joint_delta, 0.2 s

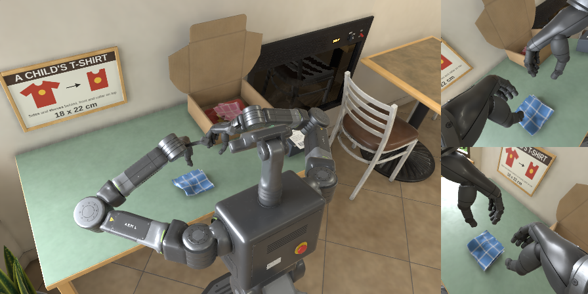R joints 93 41 -62 127 71 -82 66, 428 -44 183, -4 24 -97, 93 37 5, 37, tips 15 20 124, 21 73 126, 4 73 125, -12 73 121, -28 75 109. L joints 94 45 -63 128 73 -79 64, 427 66 183, -4 -25 -97, -92 38 -6, 37, tips 15 -21 125, 21 -73 126, 4 -73 125, -13 -74 122, -28 -75 109. Torso joints 190. Base. Camera -388 461 1157, 59 -38 -71, -51 -86 4

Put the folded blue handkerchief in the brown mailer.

R498504501500501503497501t500500500i500501500m500500500r500500500l500500500 L501495498497499498501501t500500500i500500500m500501500r500500500l500500500 B482525501
